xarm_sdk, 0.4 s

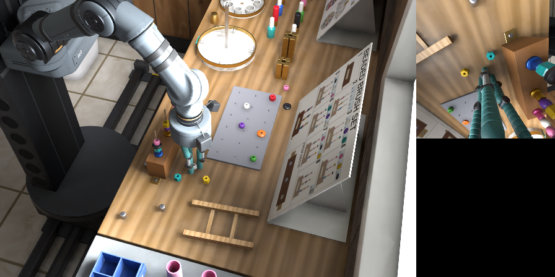R 551 -217 15, 0 0 -100, -94 -34 0, 17. Base. Camera 838 -956 1122, -19 59 -78, 96 29 -2
arm.set_servo_cartesian([551.4, -216.9, 14.6, -179.9, 0.2, -70.4])
arm.set_gripper_position(112)
base.move(0.0, 0.0, 0.0)

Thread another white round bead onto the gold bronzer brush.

arm.set_servo_cartesian([550.9, -216.7, 30.3, -179.8, 0.2, -70.4])
arm.set_gripper_position(89)
